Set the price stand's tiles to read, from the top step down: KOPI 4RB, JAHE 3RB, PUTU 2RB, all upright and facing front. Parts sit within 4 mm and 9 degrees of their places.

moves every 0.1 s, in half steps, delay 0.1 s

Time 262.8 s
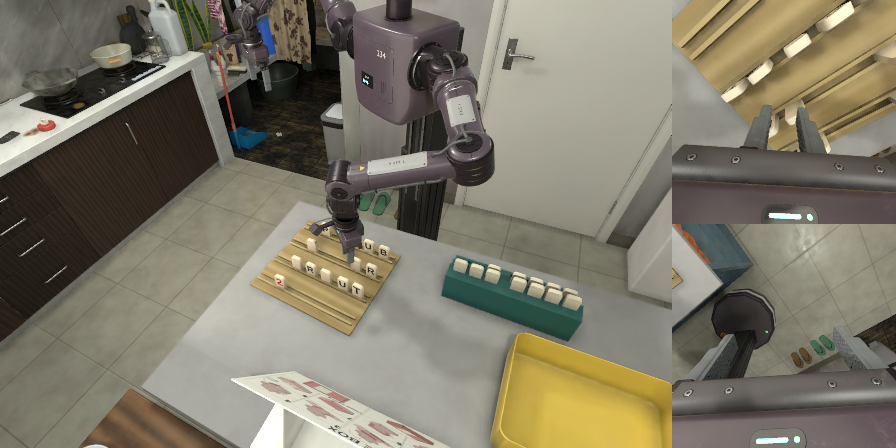C544 R425641578500600500445500584110e476556634 L492711433500600500477500597028e561619419

L406520515499592503500e401506528
L433518511501572502500e424502526
L453514508501548502500
L476510505498524501500
L492506502498508501500
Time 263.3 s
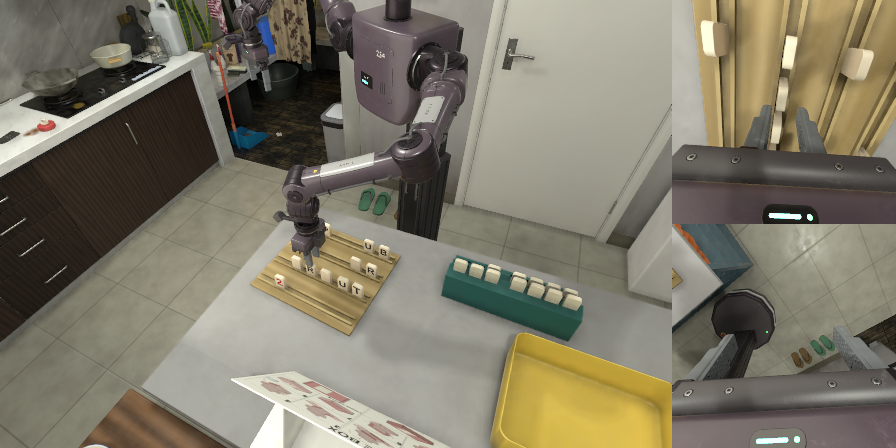C544 R425642578500600500445500584110e476556634 L468717437500600500549500587028e536621425

L498502501501502502500
L502500499
hold
hold
hold
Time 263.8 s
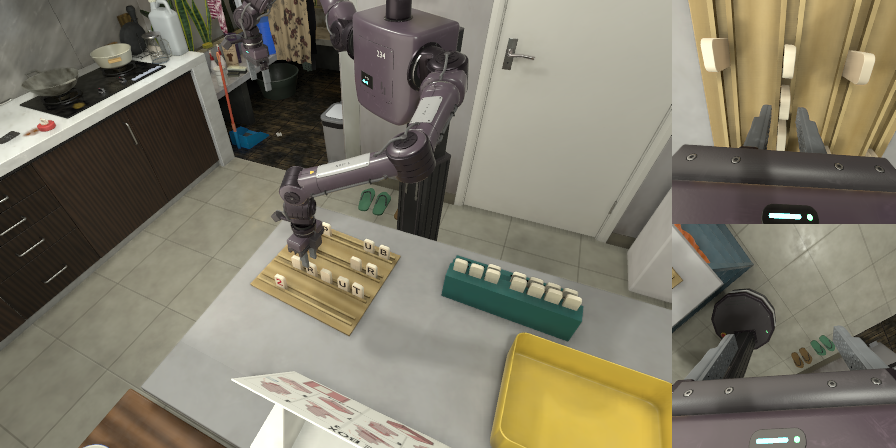C544 R425641578500600500445500584110e476556634 L467718437500600500553500585028e535621426

hold
hold
L504500500
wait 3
L503510501
L503520501
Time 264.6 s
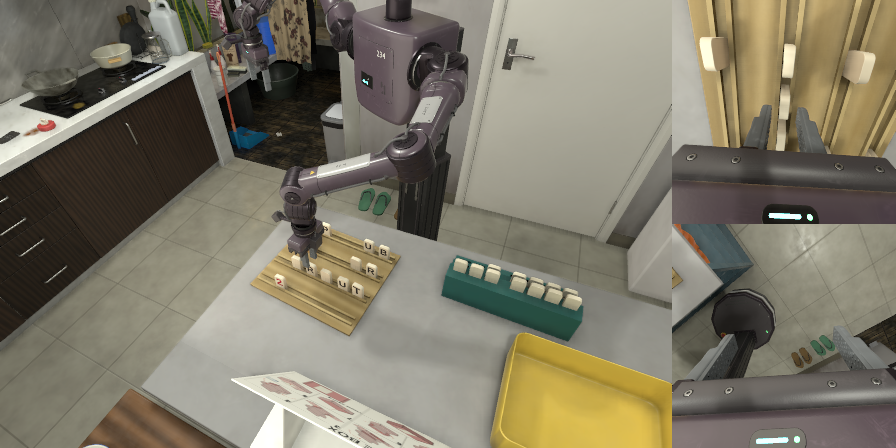C544 R425641578500600500445500584110e476556634 L467718437500600500553500585028e535621426

L503528501
L502530499500500500472
L504526500
L504516500
hold
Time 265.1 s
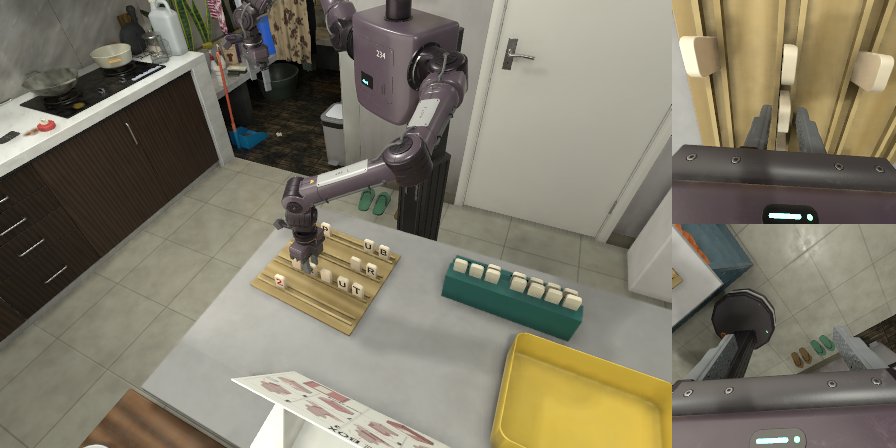C544 R425641578500600500445500584110e476556634 L467725437500600500553500585028e534624427

hold
hold
hold
hold
hold
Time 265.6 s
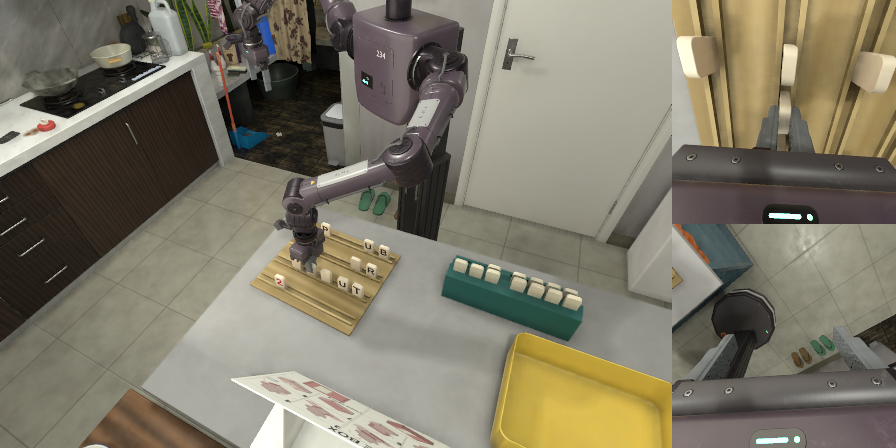C544 R425641578500600500445500584110e476556634 L467726437500600500553500585011e534625427

L503486501
L503472501
L502462499
L504456500
L506450499500496500500
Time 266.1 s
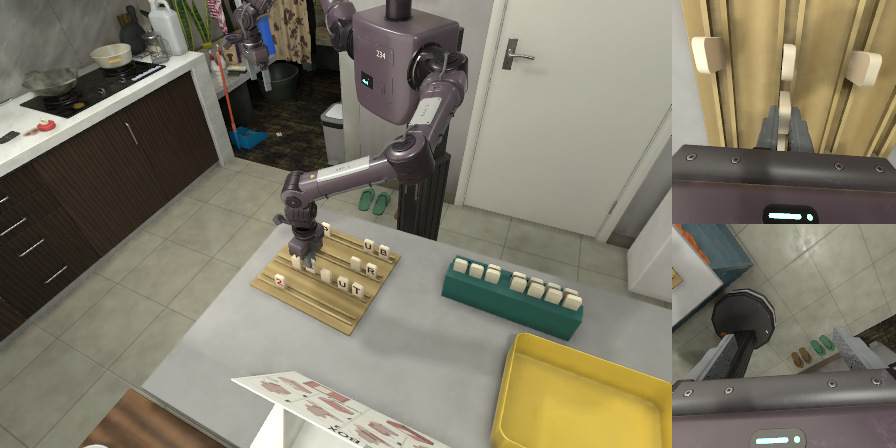C544 R425641578500600500445500584110e476556634 L467720437500600500553500585011e535623426

L517450499500488500500
L544450495500472500500e541472479
L576452493500454500500e566468472
L610456489500434500500e598482470
L632460485502418499500
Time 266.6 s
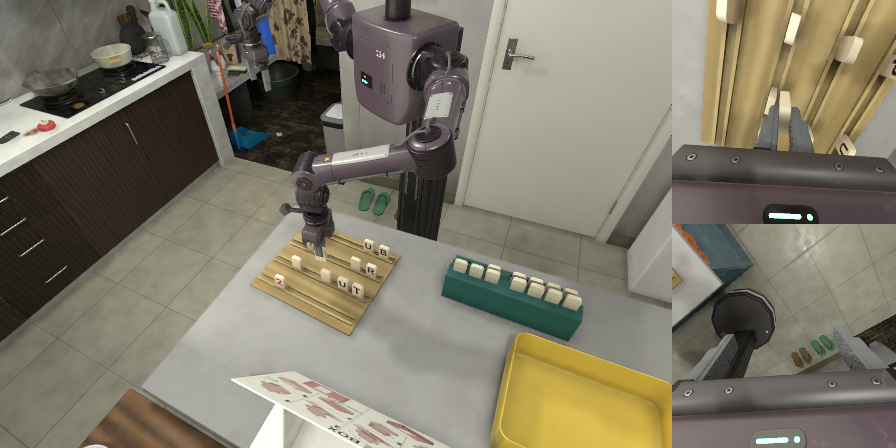C544 R425642578500600500445500584110e476556634 L476708436499600500534500594011e545615421

L639460486502408499500
L639460486502404499500
L639464486502402499500
L639464486501402497500
L639466486499402498500
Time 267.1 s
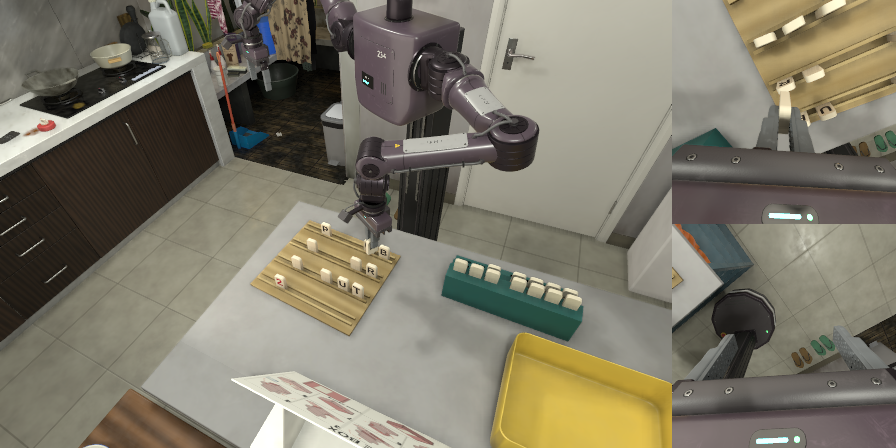C544 R426641578500600500445500584110e476556634 L513697432499600500451499587011e584612419

L639468486500404500500
L640472488502404499500
L640480488502402499500e615452601
L637488487502402499500e592420607
L633496487500404500500e566408608
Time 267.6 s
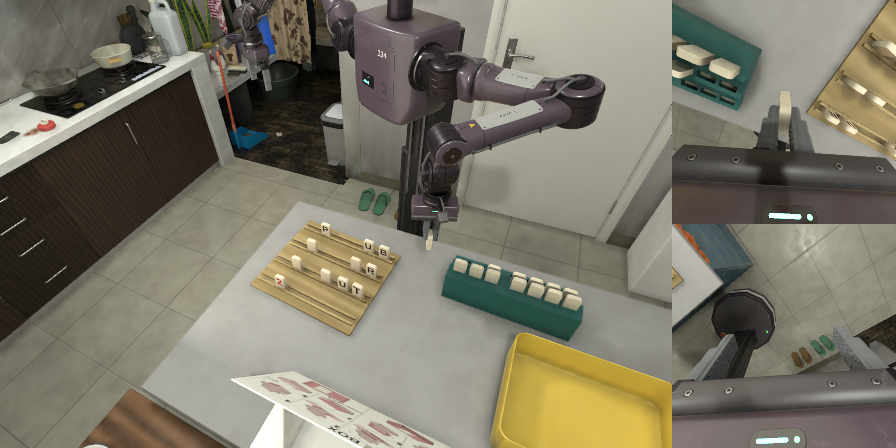C544 R426641578500600500445500584110e475556633 L551689428499600500401499512011e621602441

L624510487499404498500
L609524487499406498500
L586546491500414500500
L564562495500426500500e510508517
L540568497500446500500e505520496
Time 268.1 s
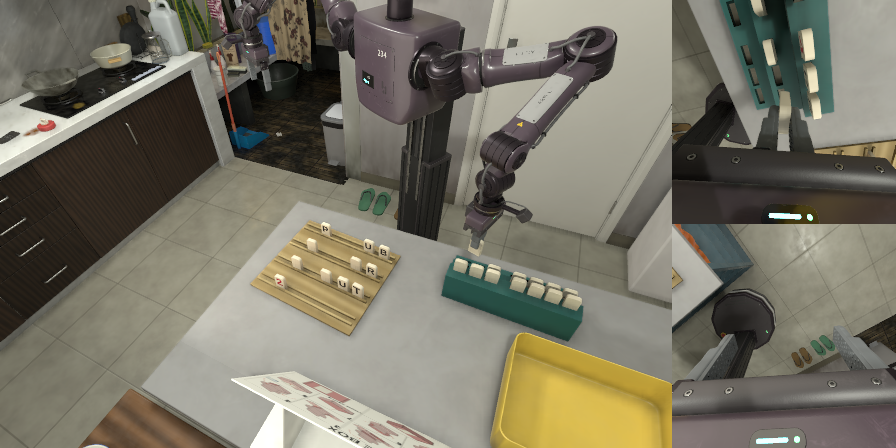C544 R425641578500600500445500584110e475556633 L582695425499600500429500430011e633587463

L522566499500466500500e497522479
L509552500499482498500
L501536502
L500518504
L502504504
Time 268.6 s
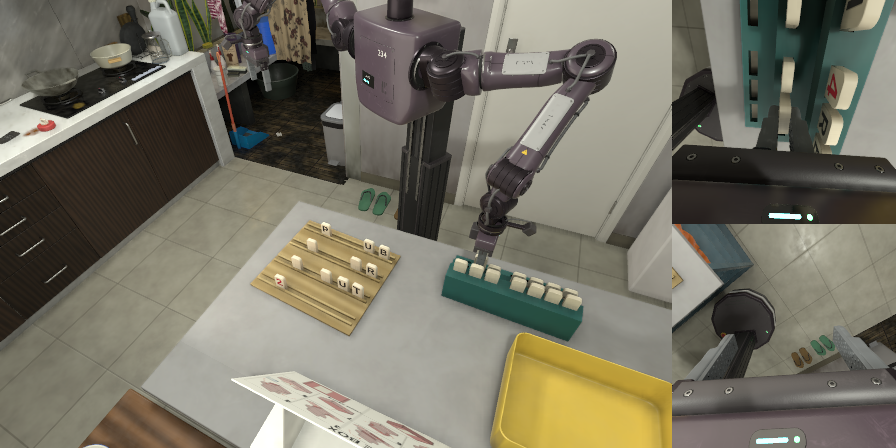C544 R425641578500600500445500584110e475556633 L588711424500600500453500412011e632592459

hold
hold
hold
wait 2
L498498501
hold
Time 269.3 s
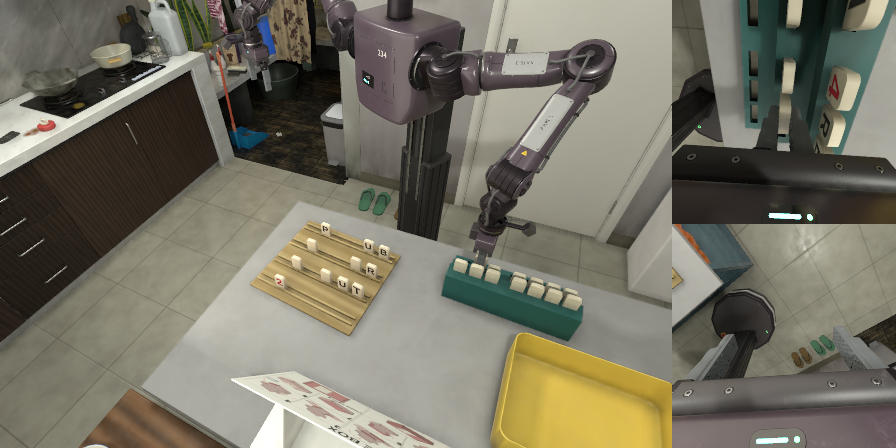C544 R425641578500600500445500584110e475556633 L588711424500600500453500412011e632592459

L499500503
hold
hold
L501500502
L501504502
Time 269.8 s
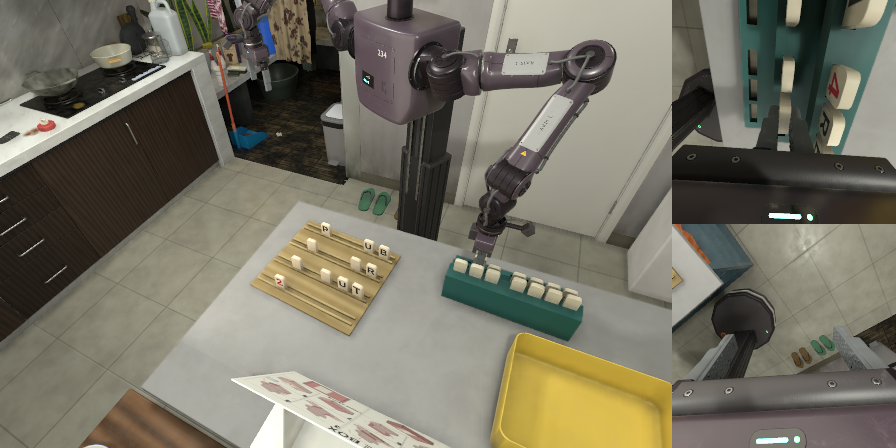C544 R426641578500600500445500584110e475556633 L588711424500600500453500412011e632593458

L501508502
L501510502
L501510502
L501510502
L501510502
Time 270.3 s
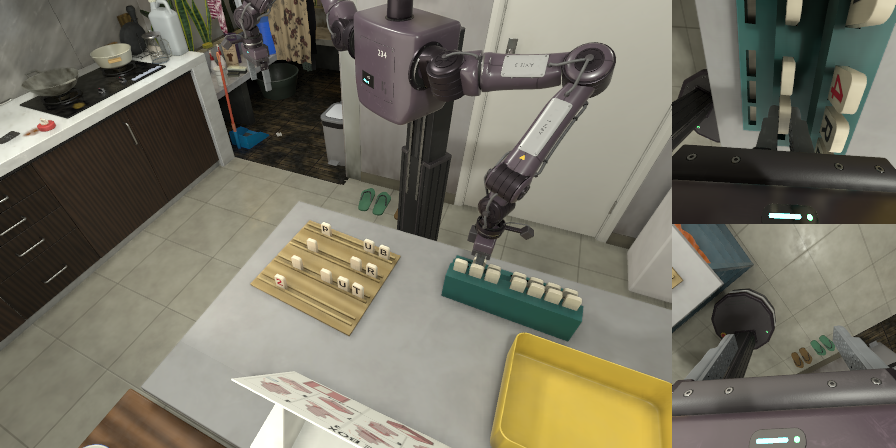C544 R425641578500600500445500584110e475556633 L588714424500600500453500412011e631593457

L501510502
L501508502
L503504501
hold
hold
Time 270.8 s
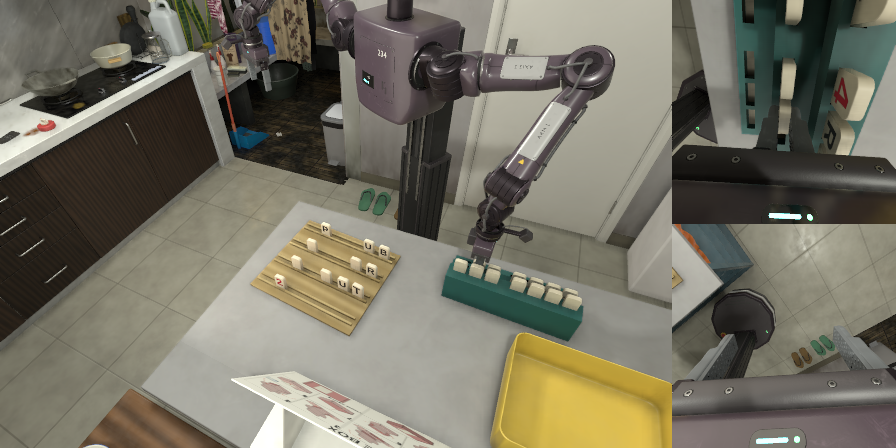C544 R425641578500600500445500584110e475556633 L588716424500600500453500412011e631594455

hold
hold
L501500502500500500517
hold
hold
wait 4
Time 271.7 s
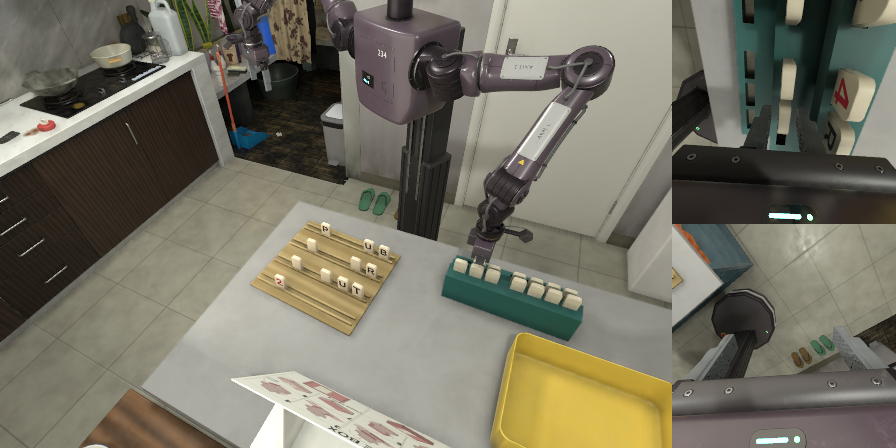C544 R426641578500600500445500584110e475556633 L588717424500600500453500412028e630594455

hold
hold
L501494502
L501478502
L502458504e513490527
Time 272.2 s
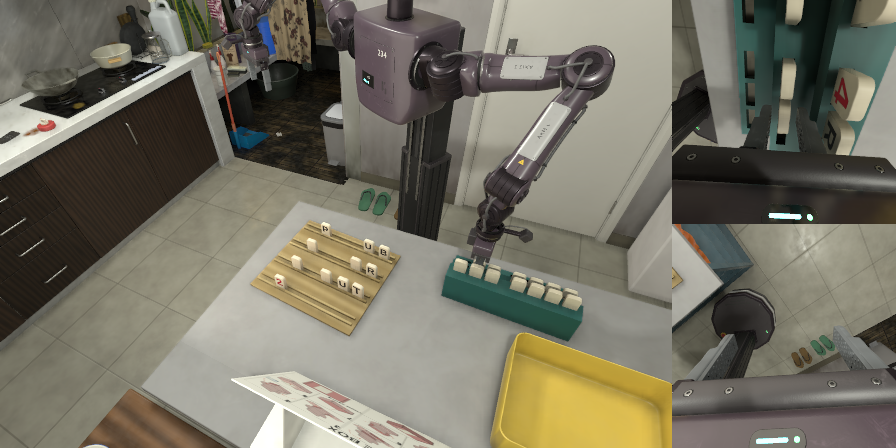C544 R425641578500600500445500584110e475556633 L588717424500600500453500412028e631594455

L502444504e517488536
L495440503
L473444504
L448450506
L412466510
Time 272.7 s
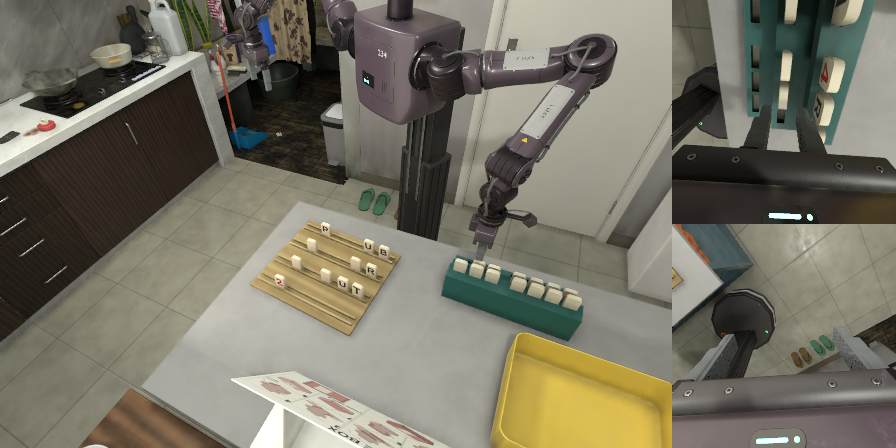C544 R426641578500600500445500584110e475556633 L585702425500600500453500412028e633591462

L385482514
L370496518500502500500
L365504523
L366512529
L367520533501502502500
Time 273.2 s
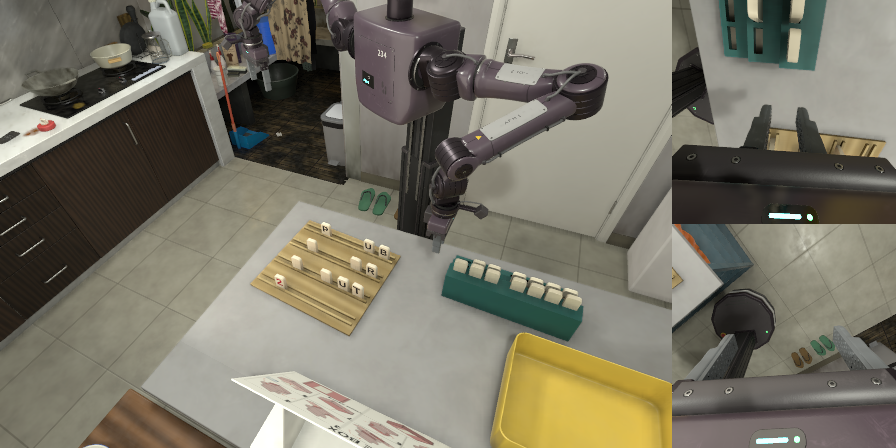C544 R425641578500600500445500584110e475556633 L554698429500600500452500412028e620600440

L367524537
L369526541498502501500
L369526545498504501500e352552452
L371528549e349538469
L370528552501504502500e345516484
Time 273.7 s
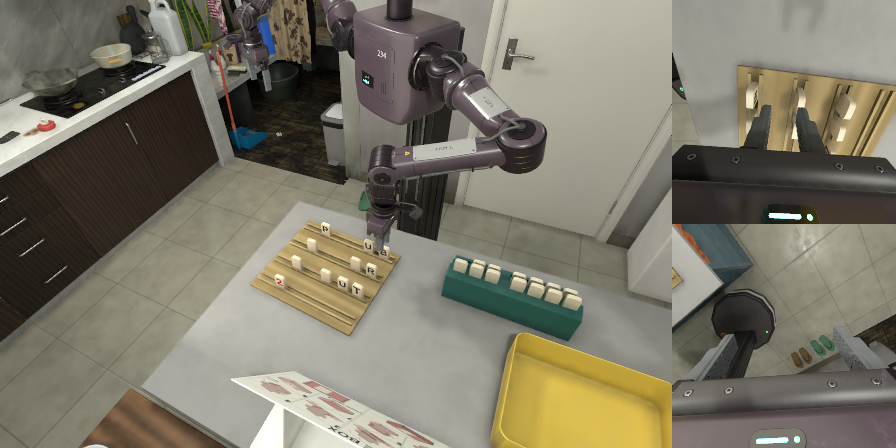C544 R425641578500600500445500584110e475556633 L517705438500600500450500413028e585616420

L374528556e342500501
L378524556498504501500e351502516
L386524557e365514532
L400522555e388520539
L416520548e412516539
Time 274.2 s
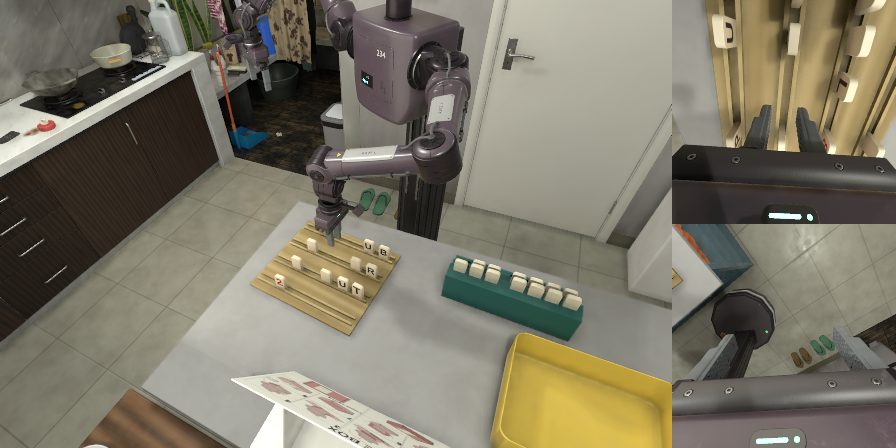C544 R425641578500600500445500584110e476556634 L486712451500600500448500415028e544619422

L440518537
L461514525
L480510514
L492506506
hold
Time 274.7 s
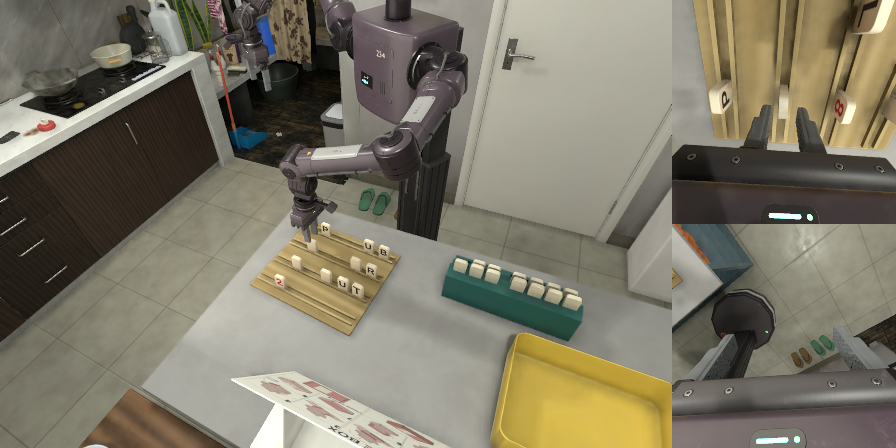C544 R425641578500600500445500584110e476556634 L467718462500600500448500415028e528622430

hold
hold
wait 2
L505500497
hold
hold
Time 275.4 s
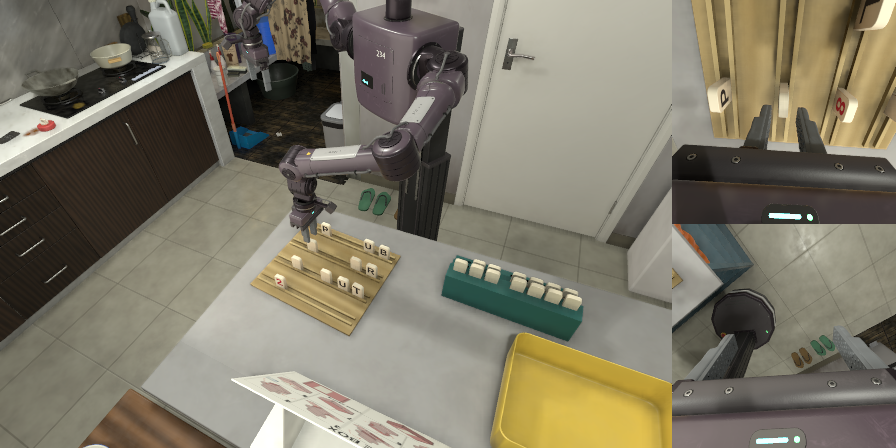C544 R425641578500600500445500584110e476556634 L466718462500600500447500415028e528623430

hold
L504510500
L504522500500496500500
L504528498
L502530499501498502472
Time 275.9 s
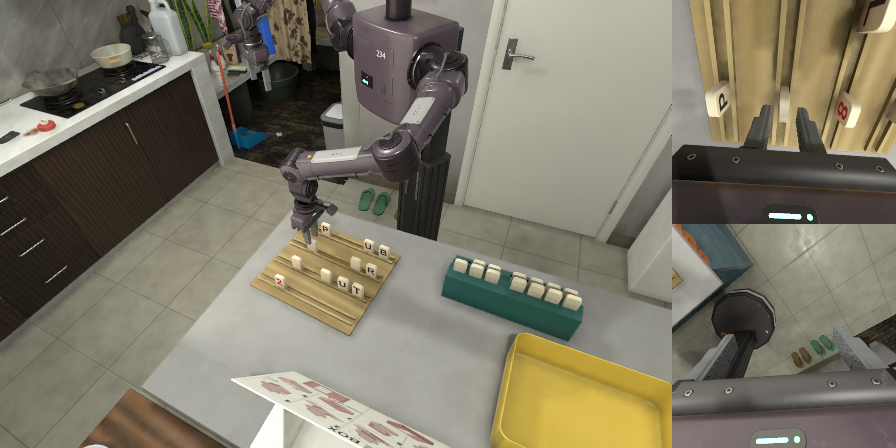C544 R425641578500600500445500584110e476556634 L467721462500600500449500414028e528624431

L503524501
L503514501500500500500
L503506501
hold
hold
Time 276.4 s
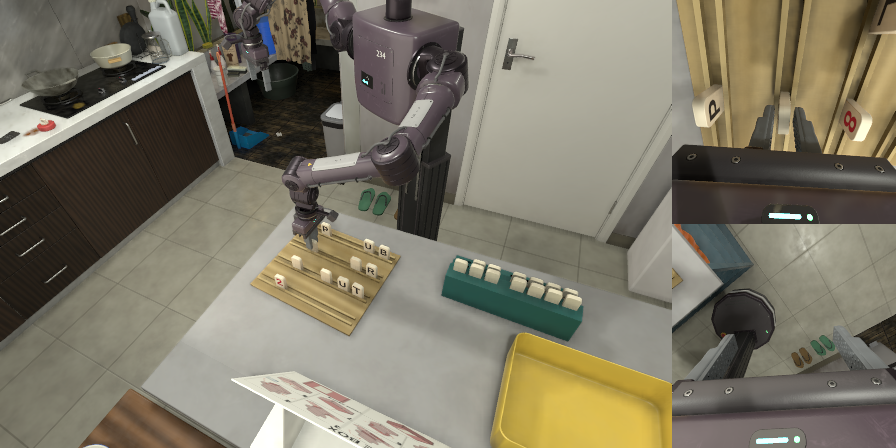C544 R425641578500600500445500584110e476556634 L467726462500600500449500414014e527627432

hold
hold
hold
L504486498
L504472498
L502464499
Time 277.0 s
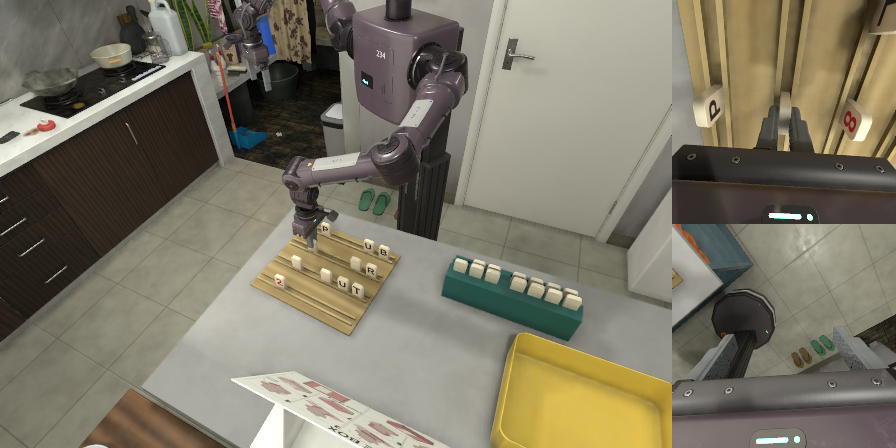C544 R425641578500600500445500584110e476556634 L467725462500600500449500414011e528627431

L506462499
L522462490
L541464479
L573464462e568474462
L601466447e591452454
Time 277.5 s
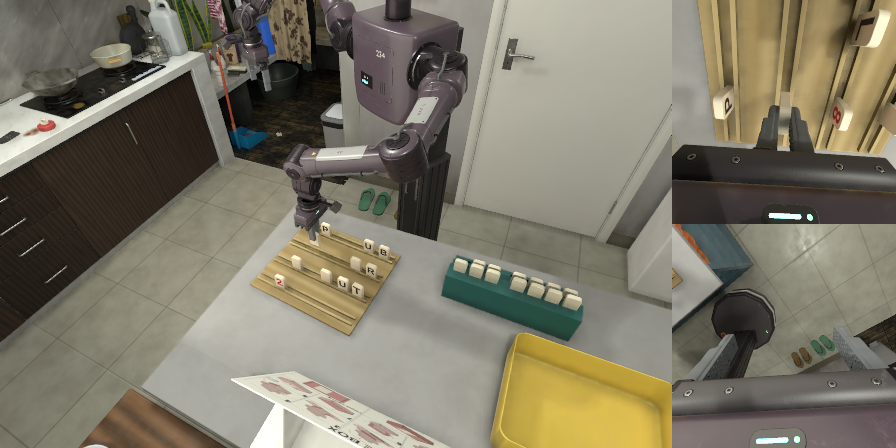C544 R425642578500600500445500584110e476556634 L471715460500600500449500414011e533622427

L621468442e613456459
L629466445e632470470
L629468449500498500500e640476484
L630470453e641478501
L632470457
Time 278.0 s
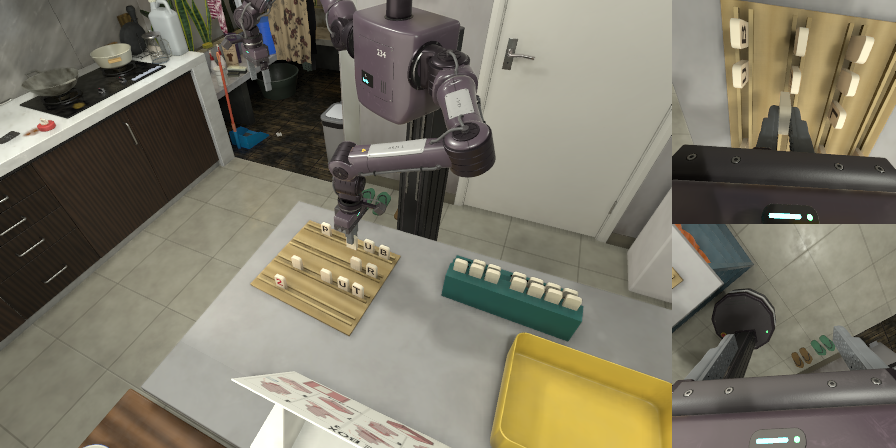C544 R426641578500600500445500584110e475556634 L503706445499600500450499413011e567612418

L634470460501498497500
L635474464
L635476468500498500500
L636482475
L636490479500498500500e616474607
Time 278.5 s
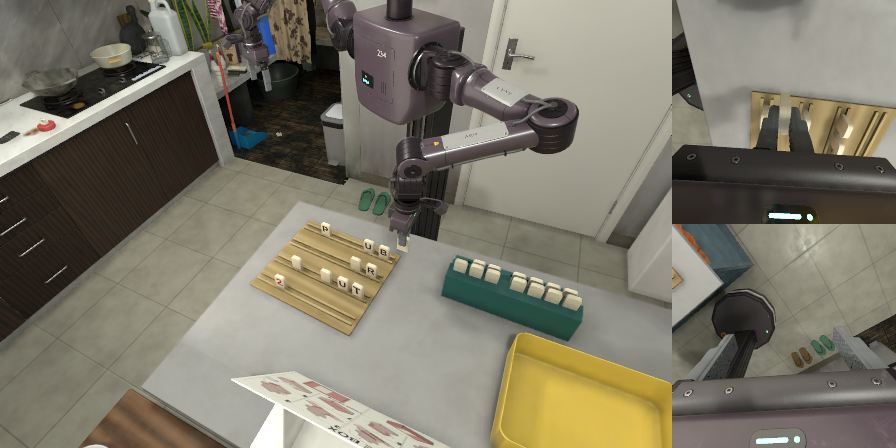C544 R425641578500600500445500584110e475556633 L539699434499600500451500413011e609608431

L627500483499498498500e589462602
L617508486499498498500e565462593
L595522491
L573536495
L547544498
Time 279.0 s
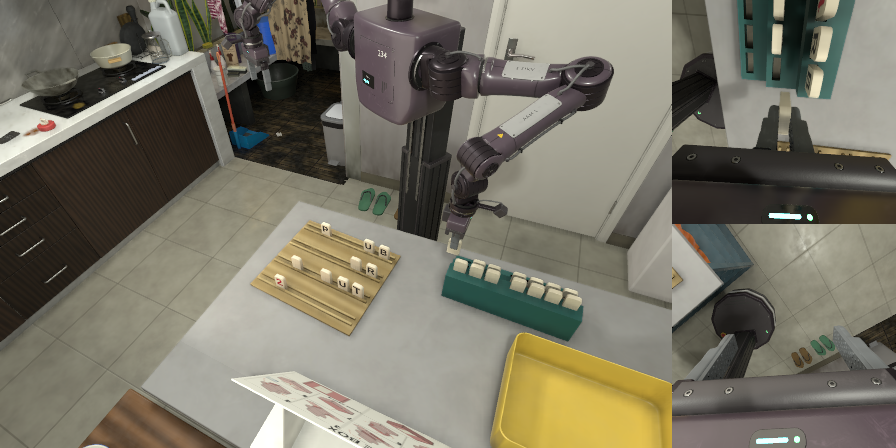C544 R426641578500600500445500584110e475556633 L572700430499600500452500412011e633599457

L529544500
L513536500
L505526502
L503512501
L501502502
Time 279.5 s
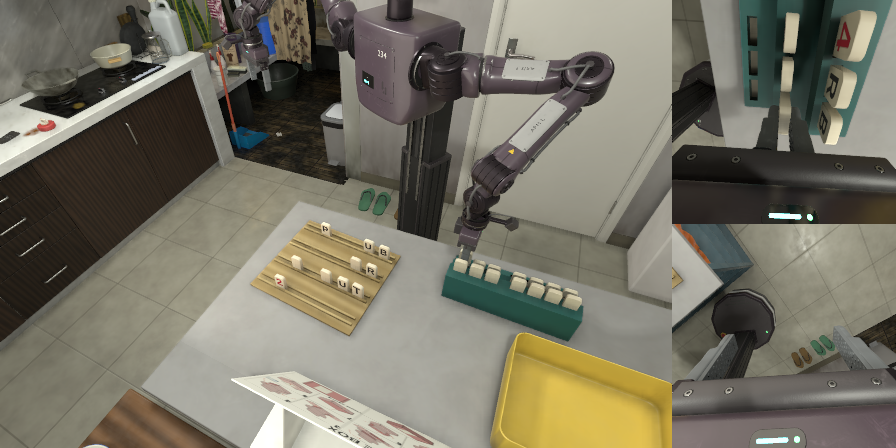C544 R425641578500600500445500584110e475556633 L579711429500600500452500412011e633598458

hold
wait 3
L499498503
L497498503
hold
hold
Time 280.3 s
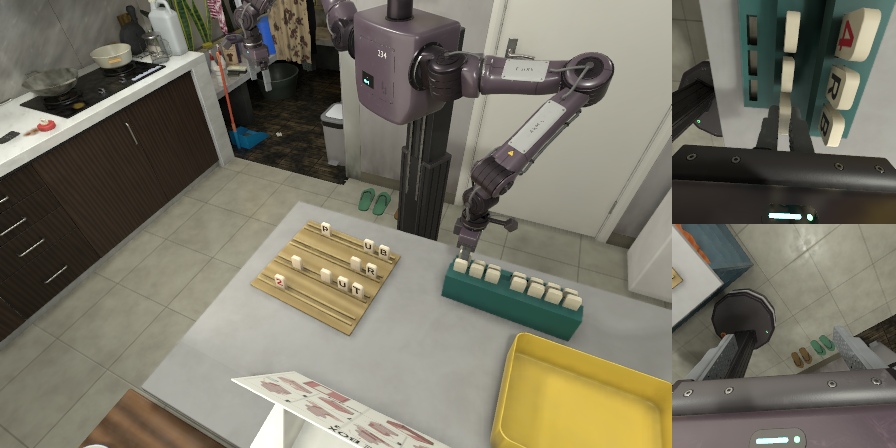C544 R425641578500600500445500584110e475556633 L579711429500600500452500412011e632599457

hold
L501502502
L501506502
L501508502e498510496
L501510502
L501510502
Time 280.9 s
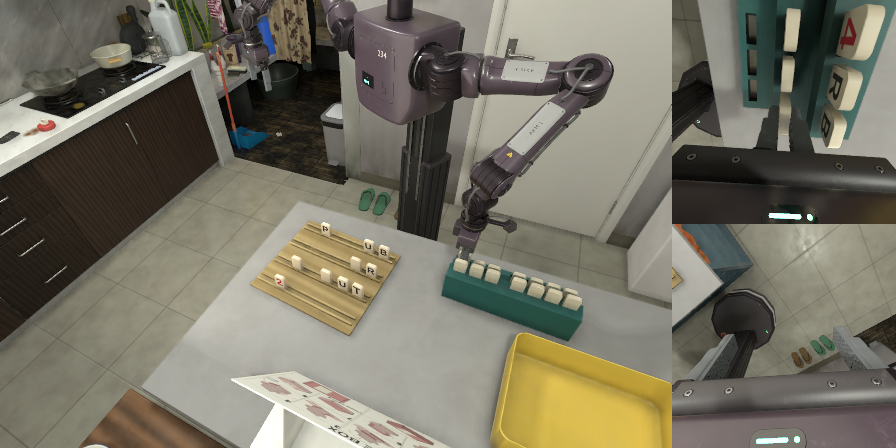C544 R425641578500600500445500584110e475556633 L578713429500600500452500412011e632599457

L501510502
L503510501
L503510501
L501508502
L499504503
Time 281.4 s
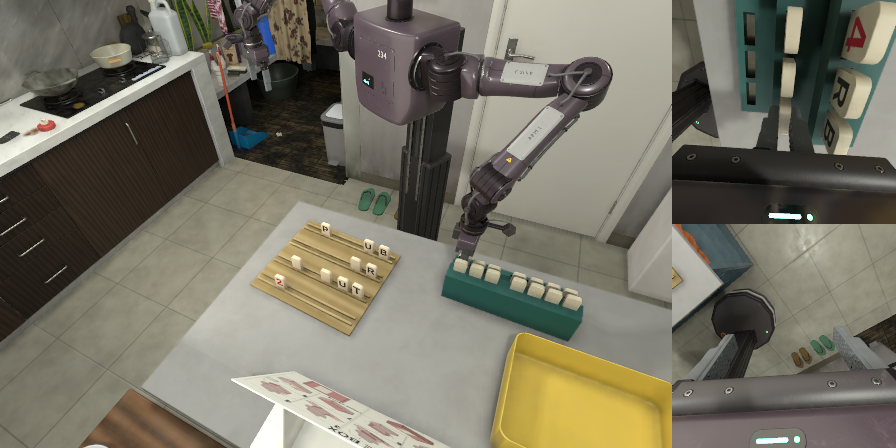C544 R425641578500600500445500584110e475556633 L579716429500600500452500412011e631600455

hold
hold
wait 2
L503500501500498500517
hold
hold
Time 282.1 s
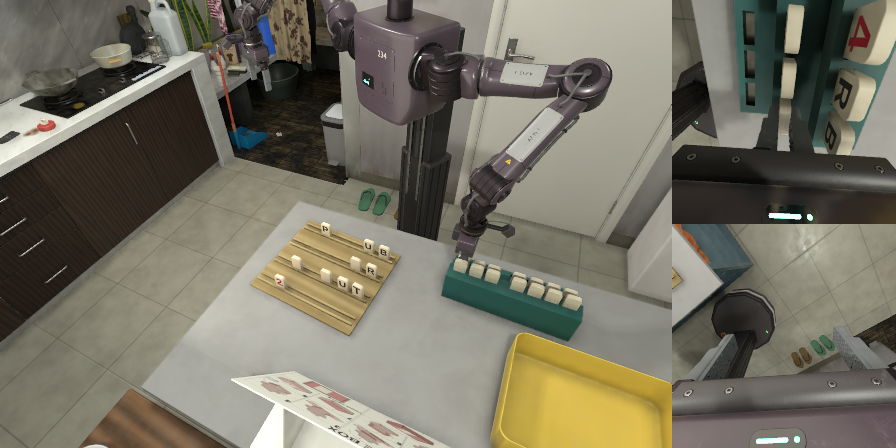C544 R425641578500600500445500584110e475556633 L579717429500600500453500412011e631600454

hold
hold
hold
hold
hold
L501480502
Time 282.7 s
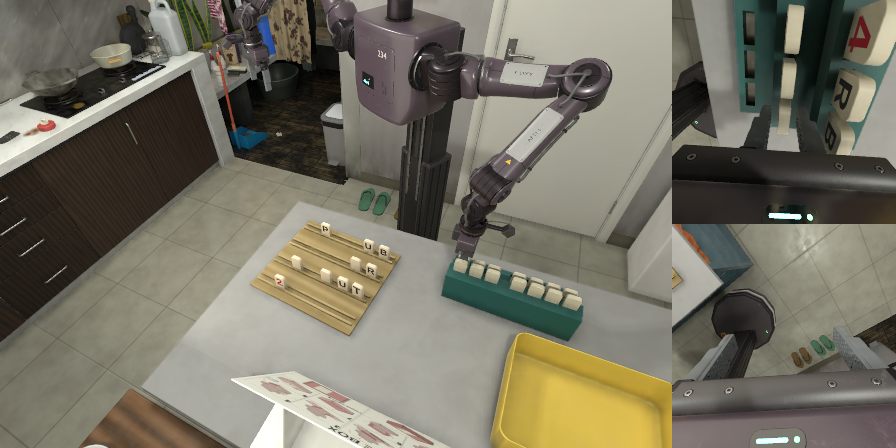C544 R425641578500600500445500584110e475556633 L579717429500600500453500412028e631600454

L501464502
L499460503
L494464505500502500500
L471472509500510500500
L445480514500524500500e486514469
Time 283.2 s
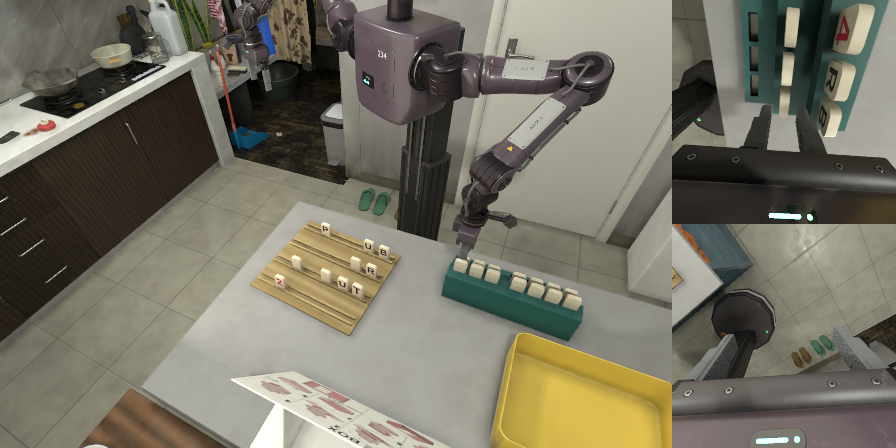C544 R426641578500600500445500584110e475556633 L577708430500600500452500413028e633598458

L410490524500554500500e459524431
L384498534500582500500e433528403
L374506543500598500500e408534391
L372508548498606501500e384538393
L373510554498608501500e365538404
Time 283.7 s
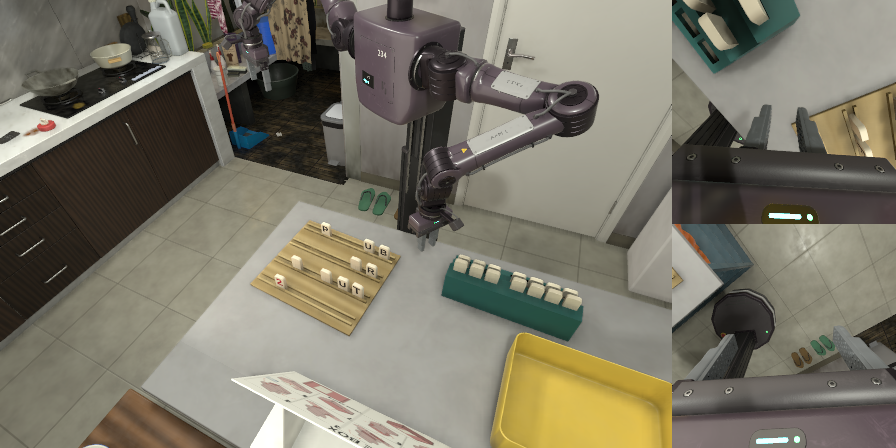C544 R425641578500600500445500584110e475556633 L549707438500600500407500463028e618605438

L376514560500608500500e352542419
L376514562500608500500e341536437
L377514563500610500500e334534460
L380516569500610500500e333530482
L382516574501608502500e339526504
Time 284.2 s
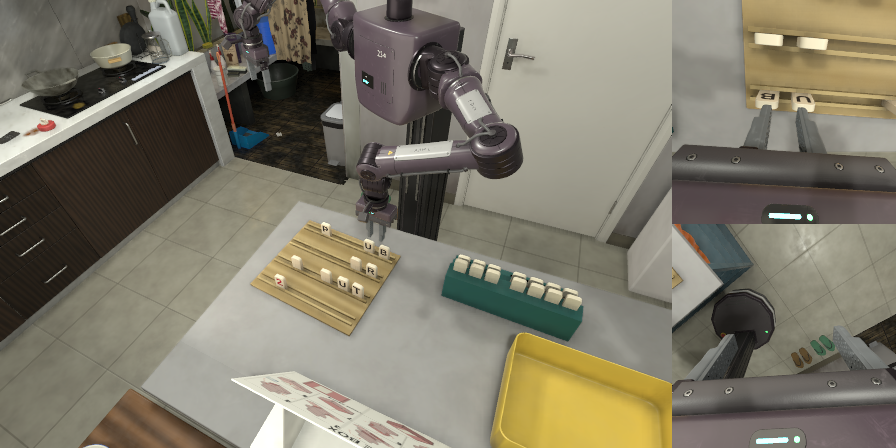C544 R425641578500600500445500584110e475556633 L514711454500600500422500562028e577615419

L388516576501608502500e348516520
L397514577501610502500e359510534
L410512568499608503500e381506542
L424512559499604503500e403502543
L444512546501588502500e427498538
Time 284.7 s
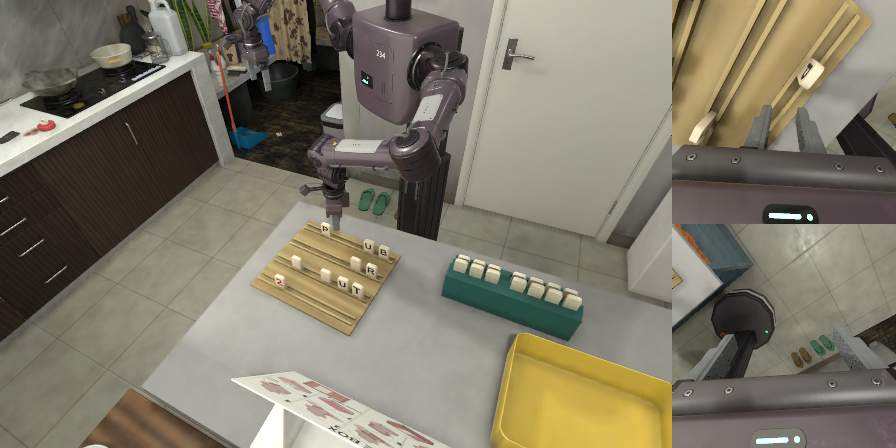C544 R425641578500600500445500584110e476556634 L487715472500600500503500600028e537620425

L464510532500566500500
L482504517500538500500
L494502507501514502500
L501502502
hold
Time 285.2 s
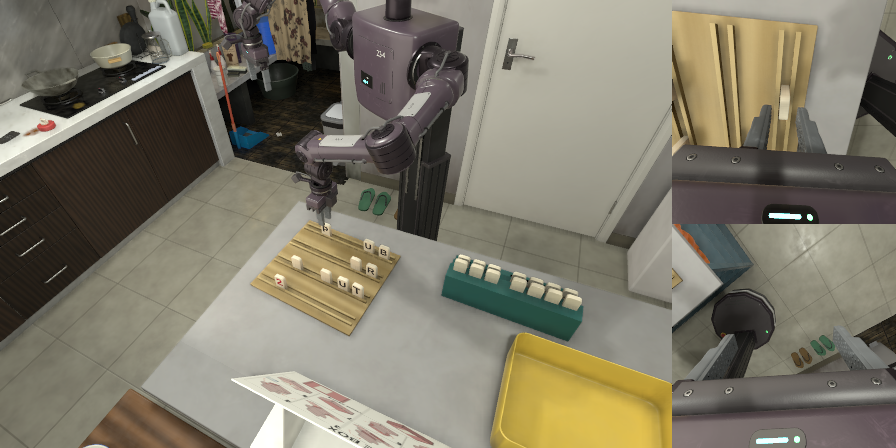C544 R425641578500600500445500584110e476556634 L477718480500600500553500585028e525619431

L502498499500500500500
L502498499
L502500499
L504510500
L504522498
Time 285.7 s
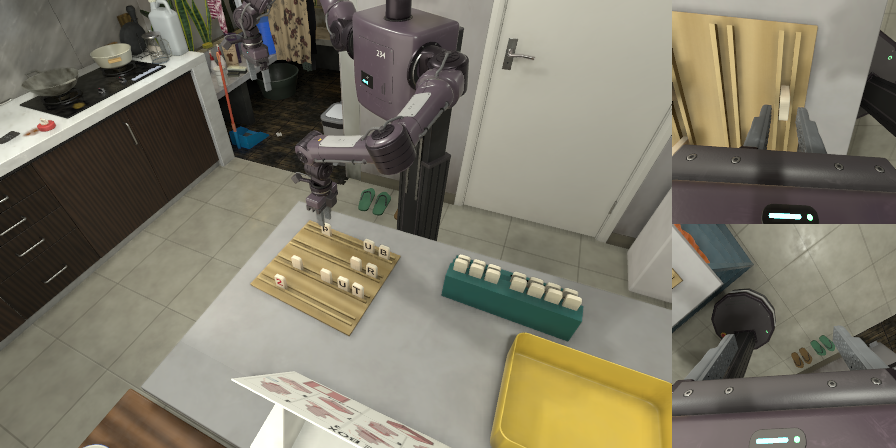C544 R425641578500600500445500584110e476556634 L477718480500600500553500585028e525619432

L502528499
L502530499
L504526498
L504516500
L503506501
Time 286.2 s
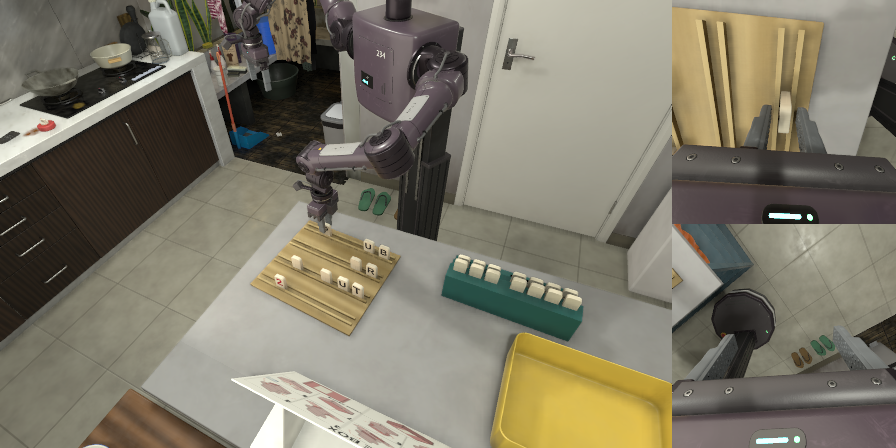C544 R425641578500600500445500584110e476556634 L478725480500600500553500585028e524623433

hold
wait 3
L504498498
L505498497
hold
hold
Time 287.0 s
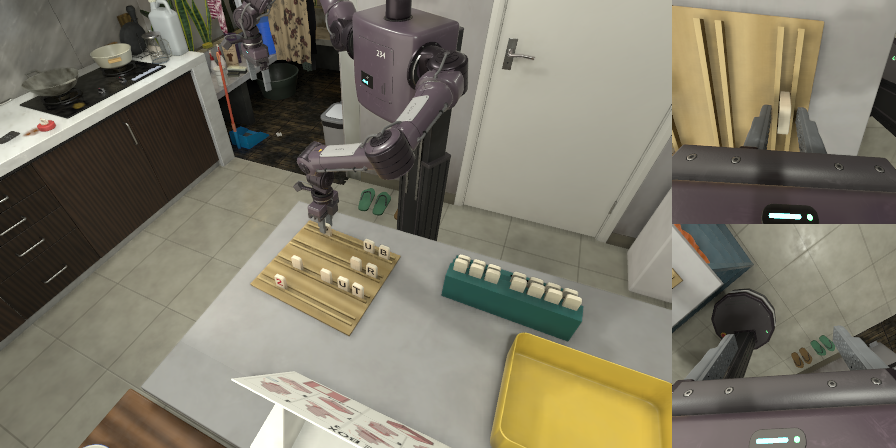C544 R425641578500600500445500584110e476556634 L478726480500600500553500585028e524623433

hold
L502500499500500500472
hold
hold
hold
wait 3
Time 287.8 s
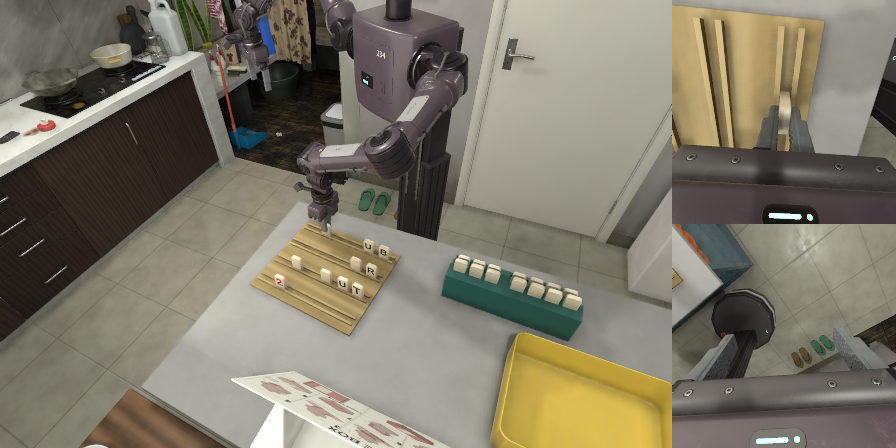C544 R425641578500600500445500584110e476556634 L478726480500600500553500585011e524623433

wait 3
L502488499
L502476499
L502470499
L506468499
L511466490
